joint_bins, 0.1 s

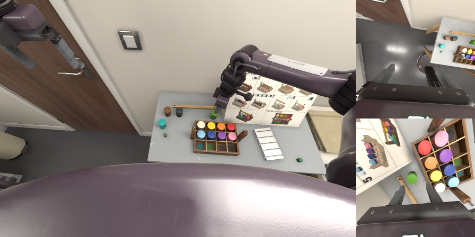R joints 77 42 -95 88 -75 -9 71, 501 -202 132, 1 2 -100, -91 42 0, 56. L joints -10 139 22 109 -77 47 129, 421 333 472, 0 0 -100, 0 -100 0, 110. Torso joints 887. Base. Head 0 62. Camera 121 1 729, 47 0 -89, 0 -100 0

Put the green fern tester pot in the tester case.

126 124 127 121 131 128 124 130 128 128 128 128 128 128 128 255 128 128 128 128 128 128
